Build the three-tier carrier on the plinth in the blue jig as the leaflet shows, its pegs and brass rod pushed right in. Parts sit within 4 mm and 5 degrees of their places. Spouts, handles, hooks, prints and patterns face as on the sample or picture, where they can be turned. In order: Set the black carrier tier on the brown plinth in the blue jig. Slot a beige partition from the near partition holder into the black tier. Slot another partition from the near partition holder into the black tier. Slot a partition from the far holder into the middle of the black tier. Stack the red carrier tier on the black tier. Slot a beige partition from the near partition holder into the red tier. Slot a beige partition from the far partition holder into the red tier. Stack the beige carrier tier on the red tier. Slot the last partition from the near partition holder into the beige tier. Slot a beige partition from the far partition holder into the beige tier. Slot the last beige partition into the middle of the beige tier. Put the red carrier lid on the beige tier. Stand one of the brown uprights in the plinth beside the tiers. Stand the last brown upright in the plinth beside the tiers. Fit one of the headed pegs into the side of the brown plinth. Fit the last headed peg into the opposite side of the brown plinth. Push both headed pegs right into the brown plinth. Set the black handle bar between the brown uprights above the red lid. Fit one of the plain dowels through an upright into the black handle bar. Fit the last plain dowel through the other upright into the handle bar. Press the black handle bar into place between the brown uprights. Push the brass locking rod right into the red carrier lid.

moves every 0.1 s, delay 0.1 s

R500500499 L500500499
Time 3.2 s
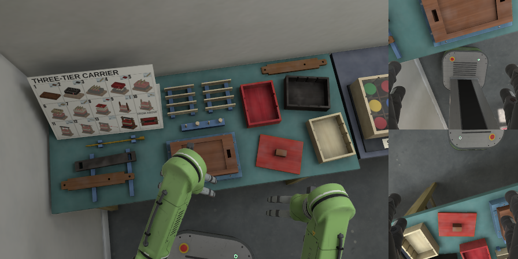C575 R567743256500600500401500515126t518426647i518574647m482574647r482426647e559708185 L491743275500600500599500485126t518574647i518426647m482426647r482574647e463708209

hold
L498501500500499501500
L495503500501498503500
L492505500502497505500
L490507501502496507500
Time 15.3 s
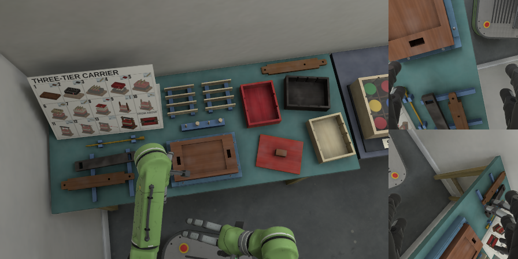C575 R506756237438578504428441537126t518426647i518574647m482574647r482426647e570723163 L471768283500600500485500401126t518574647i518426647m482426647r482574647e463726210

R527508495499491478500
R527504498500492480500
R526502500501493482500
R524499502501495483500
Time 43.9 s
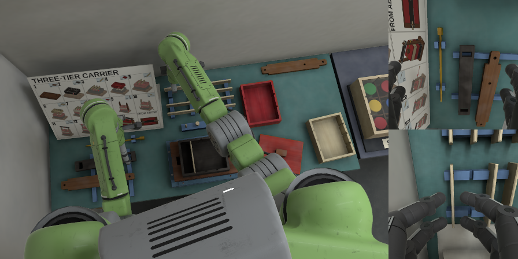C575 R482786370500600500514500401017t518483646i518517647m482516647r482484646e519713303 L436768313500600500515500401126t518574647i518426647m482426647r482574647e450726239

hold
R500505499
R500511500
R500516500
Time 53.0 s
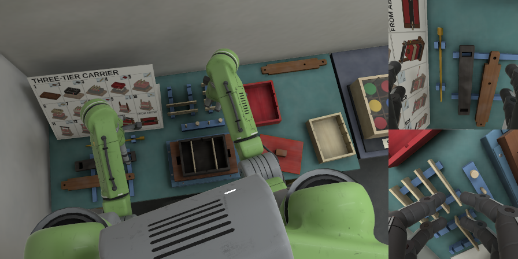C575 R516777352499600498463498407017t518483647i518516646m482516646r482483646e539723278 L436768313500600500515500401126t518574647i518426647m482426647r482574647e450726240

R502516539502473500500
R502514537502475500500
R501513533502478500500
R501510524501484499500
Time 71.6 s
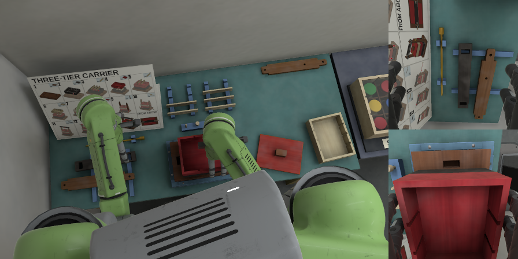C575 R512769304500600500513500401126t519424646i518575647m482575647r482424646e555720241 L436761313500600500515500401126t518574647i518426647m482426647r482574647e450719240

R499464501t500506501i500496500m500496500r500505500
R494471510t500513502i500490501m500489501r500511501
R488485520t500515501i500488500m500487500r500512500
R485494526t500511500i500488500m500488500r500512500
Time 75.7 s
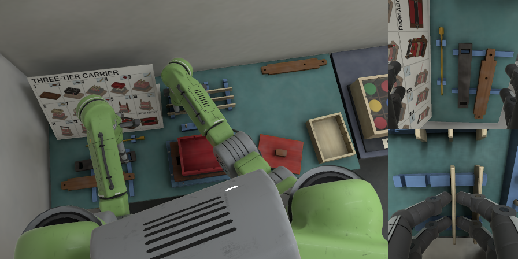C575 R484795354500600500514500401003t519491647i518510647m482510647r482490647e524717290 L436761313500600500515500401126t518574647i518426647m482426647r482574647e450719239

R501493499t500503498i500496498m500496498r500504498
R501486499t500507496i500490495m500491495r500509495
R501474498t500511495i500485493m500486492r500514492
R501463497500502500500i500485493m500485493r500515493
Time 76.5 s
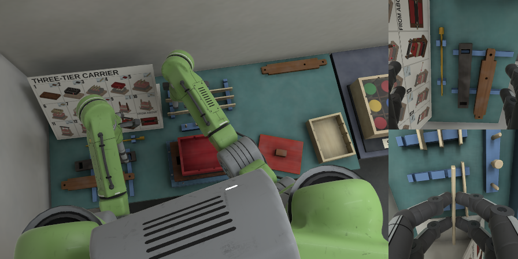C575 R485776351500600501500501400000t519493646i518509646m482508646r482492646e527716285 L436761313500600500515500401126t518574647i518426647m482426647r482574647e450719239

R507466477499525500500
R507468475499525500500
R507474473498527500500
R508480471498528500500
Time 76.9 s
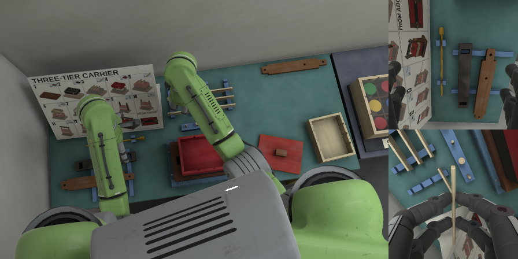C575 R488762342499600501464501407000t519493646i518509646m482508646r482492646e530713278 L436761313500600500515500401126t518574647i518426647m482426647r482574647e450719240

R508489469499528500500e512497478
R509496466499527500500e515501475
R510500464498527500500
R511501462498527500500
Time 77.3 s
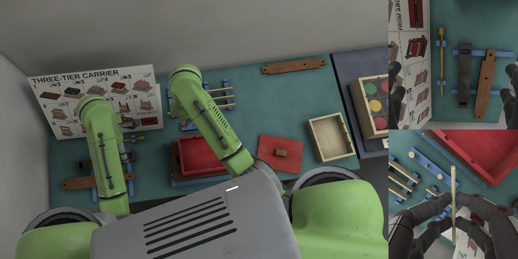C575 R491756329499600501430500429000t519493646i518509646m482508646r482492646e536711268 L436761313500600500515500401126t518574647i518426647m482426647r482574647e450719240

R511502461499526500500
R511501461499526501500
R510501463499524501500
R509501467499522500500
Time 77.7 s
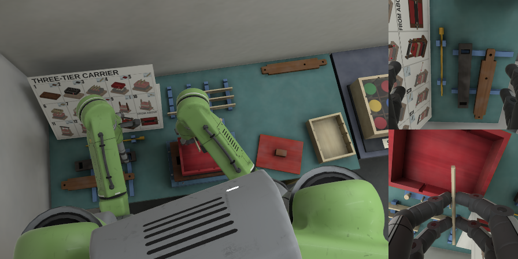C575 R495757313498600500408498461000t519493646i518509646m482508646r482492646e545710254 L436761313500600500515500401126t518574647i518426647m482426647r482574647e450719240

R506501476499516500500
R504501485499510500500
R502501493
hold
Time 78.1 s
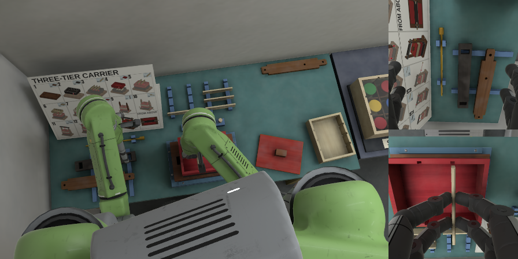C575 R498757302497600501401497485000t519493646i518509646m482508646r482492646e552708247 L436761313500600500515500401126t518574647i518426647m482426647r482574647e450719240

hold
hold
R500502499
R500505500
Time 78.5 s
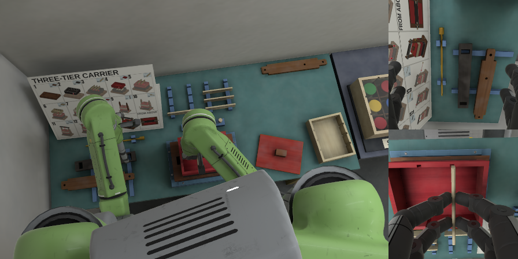C575 R498757302498600500401498486000t519493646i518509646m482508646r482492646e552708247 L436761313500600500515500401126t518574647i518426647m482426647r482574647e450719240

R501508500500500499500
R501509499
R500512499500499500500
R500515499
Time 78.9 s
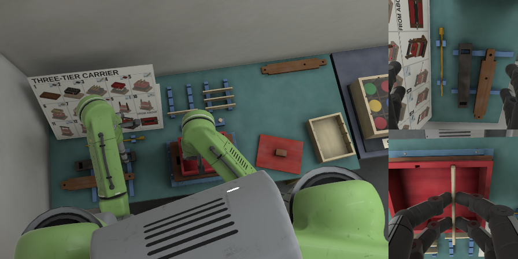C575 R498760302498600500401498486000t519493646i518509646m482508646r482492646e552709247 L436761313500600500515500401126t518574647i518426647m482426647r482574647e450719240

R500516499
R500516499
R500512500
R501508499
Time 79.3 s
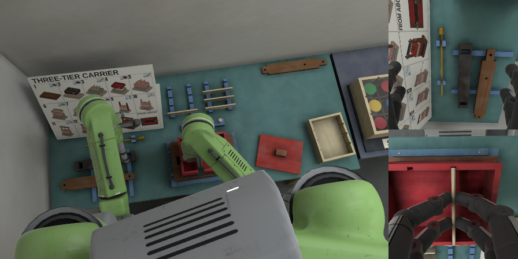C575 R498767302498600500401498485000t519493646i518509646m482508646r482492646e552712247 L436761313500600500515500401126t518574647i518426647m482426647r482574647e450719240

R501504499
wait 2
Rt500505498i500492497m500493497r500507497
R500499499t501500500i500499500m500499500r500501500
Rt500499500i500501500m500501500r500499500
R500499499t500499500i500502500m500501500r500499500
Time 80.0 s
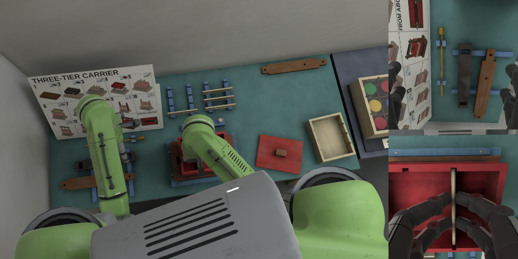C575 R498769302498600500401498485002t519492647i518510647m482509647r482491647e552712247 L436761313500600500515500401126t518574647i518426647m482426647r482574647e450719240

R500494499t500498499i500502499m500502499r500498499
R501487500t500497500i500503500m500503500r500497500
R502478505500497500500t500496500i500503500m500504500r500496500
R504474512500493500500m500503500r500497500
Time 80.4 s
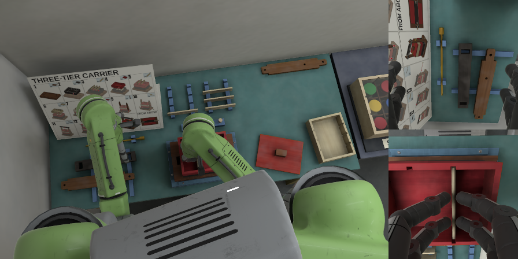C575 R499766302498600500401498484007t519489646i518512646m482512646r482489646e552711247 L436761313500600500515500401126t518574647i518426647m482426647r482574647e450719240

R508481524500485500500t500495500i500503500m500504500r500496500
R511492534500479500500i500503500e485506518 Le500499500
R512497539500476499500r500497500
R512499539501475499500
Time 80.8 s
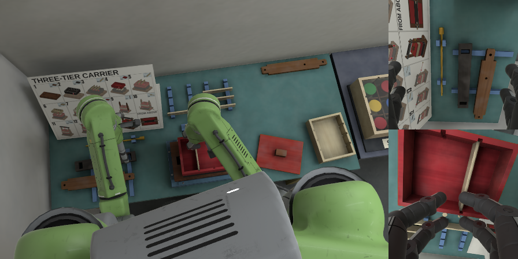C575 R502759314498600499408498461016t519484647i518516646m482516646r482485646e548711252 L436761312500600500515500401126t518574647i518426647m482426647r482574647e450718240

R512501539501475500500
R512505538501476500500
R512509537501475500500
R511513535502475500500
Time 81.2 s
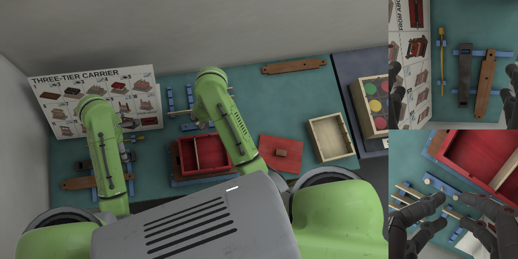C575 R507760331499600498428498430017t519484647i518516647m482516646r482484646e542713263 L436761313500600500515500401126t518574647i518426647m482426647r482574647e450718239

R511518533502475500500
R510522532502475500500
R510524531501476500500
R510524531502476500500
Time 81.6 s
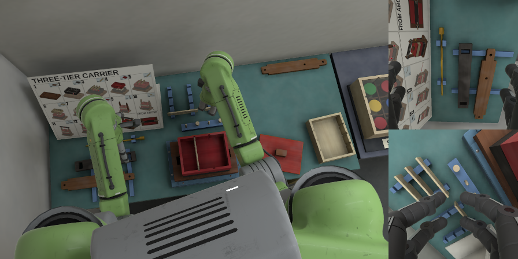C575 R512769346499600499459498409017t519484647i518516647m482516646r482484646e539717274 L436761313500600500515500401126t518574647i518426647m482426647r482574647e450718239

R510525531502475500500
R509525530502475499500
R508523528502477500500
R508521525502480500500
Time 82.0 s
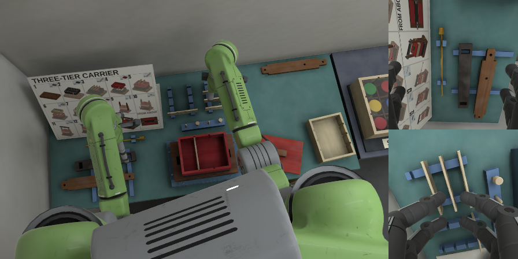C575 R516779360500600499495499400017t519484647i518516647m482516646r482484646e538718285 L436761313500600500515500401126t518574647i518426647m482426647r482574647e450718239

R506515519502485500500
R503509511501491500500
R502504504501496500500
hold
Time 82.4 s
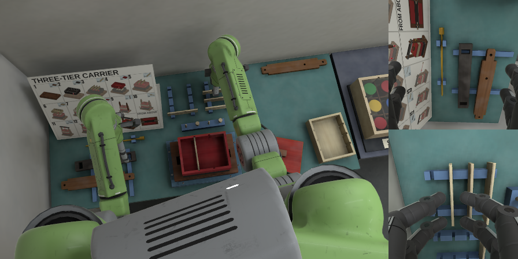C575 R518785367500600499514499401017t519484647i518516647m482516646r482484646e537717292 L436761313500600500515500401126t518574647i518426647m482426647r482574647e450718239

R500500498
hold
R500501499
R500506500
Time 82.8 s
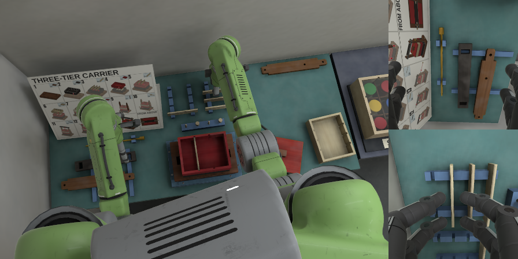C575 R518785367500600500514500401017t519484647i518516647m482516646r482484646e537718292 L436761313500600500515500401126t518574647i518426647m482426647r482574647e450718239

R499512500
R500517499
R500518499
R500514499
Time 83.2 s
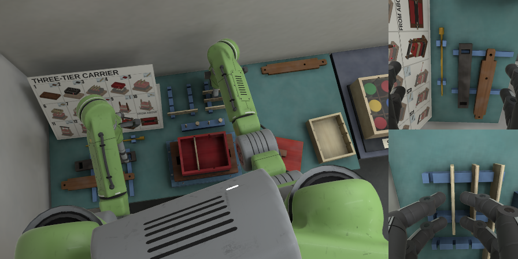C575 R518791367500600500514500401017t519484647i518516647m482516646r482484646e537718293 L436761313500600500515500401126t518574647i518426647m482426647r482574647e450718239

R500508499t500503500i500497500m500498500r500502500
R500504499t500505500i500495500m500495500r500504500
R501502499r500504500
Rt500505500i500495500m500495500r500504500
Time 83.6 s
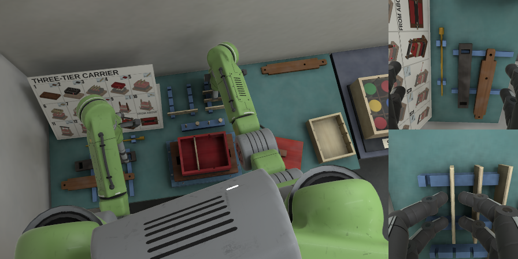C575 R518795367500600500514500401010t519487647i518513647m482513647r482486646e537718294 L436761313500600500515500401126t518574647i518426647m482426647r482574647e450718239

Rt500505500i500495500m500495500r500504500
Rt500505500i500495500m500495500r500504500
R500498499t500505500i500495500m500495500r500504500
R500493499t499500500i500500499m500499500r500505500
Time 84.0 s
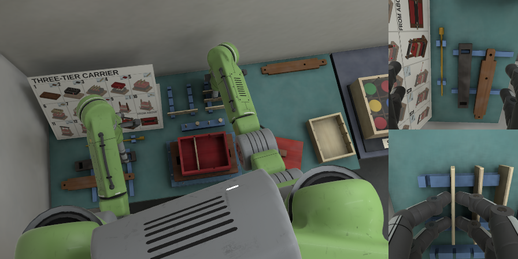C575 R518795367500600500514500401002t519491647i518509647m482509647r482490647e537718294 L436761313500600500515500401126t518574647i518426647m482426647r482574647e450718239

R500486499t500503498i500495498m500496498r500503499
R500473498t500507496i500489495m500490495r500508496
R500462495500502500500t500511495i500484493m500484492r500513493
R500459486500511500500t500511495i500484492m500484492r500514493
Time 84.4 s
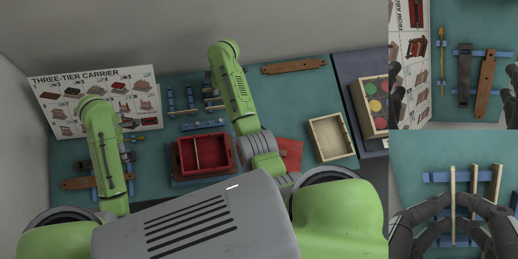C575 R518787367500600500514500401000t519492647i518508647m482508647r482491646e537718292 L436761313500600500515500401126t518574647i518426647m482426647r482574647e450718239

R500462477499520500500m500485493
R500466472499524500500
R500467470499526500500i500485493
R500468468499526500500
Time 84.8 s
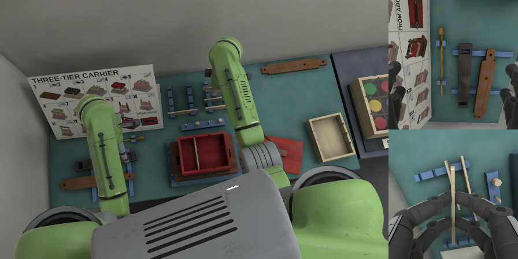C575 R518771357500600501485501401000t519493646i518508646m482507646r482492646e539717284 L436761313500600500515500401126t518574647i518426647m482426647r482574647e450718239

R500469467498525500500
R499473465498525500500
R497478464498526501500
R495487463499528501500e506494472
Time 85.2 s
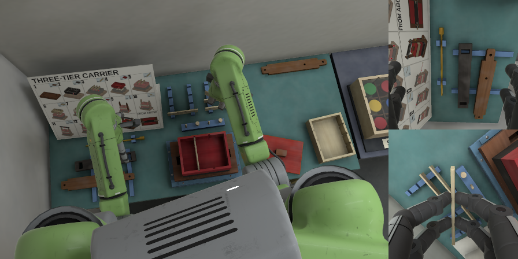C575 R517759343499600501450500414000t519493646i518508646m482507646r482492646e541714273 L436761313500600500515500401126t518574647i518426647m482426647r482574647e450718239

R494495462499528500500e507498471
R493499459498527500500 Le500503501
R492501457498527501500
R492502456499527501500
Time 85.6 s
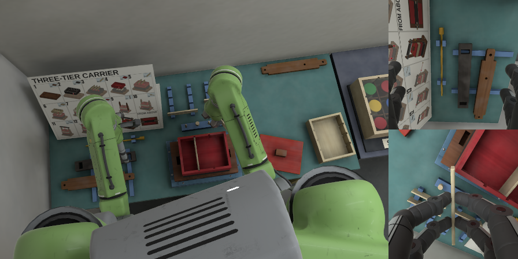C575 R515756327499600500420499440000t519493646i518508646m482507646r482492646e544712260 L436761313500600500515500401126t518574647i518426647m482426647r482574647e450719239

R492502457499526500500
R492502459499524500500
R493501463499522501500
R496501473499516501500
